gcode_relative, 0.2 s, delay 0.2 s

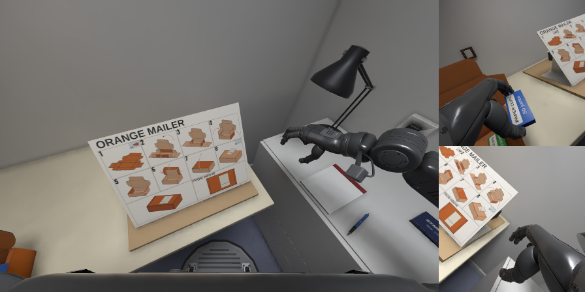R 378 -240 1055, 26 22 -94, 72 60 34, 64, tips 15 7 124, 23 86 125, 6 87 126, -10 41 66, -21 39 60. L 42 498 1015, 42 -28 -86, -91 -19 -38, 75, tips 16 0 124, 24 -90 125, 6 -90 125, -10 -43 56, -22 -42 51. Base. Camera 67 0 1446, 64 0 -77, 0 -100 0

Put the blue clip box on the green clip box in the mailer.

T1 G91 G1 X0.0 Y0.3 Z0.0 A0.0 B0.0 C0.0 S64.5
T2 G91 G1 X-8.3 Y34.4 Z-9.0 A-1.9 B5.7 C5.2 S60.9
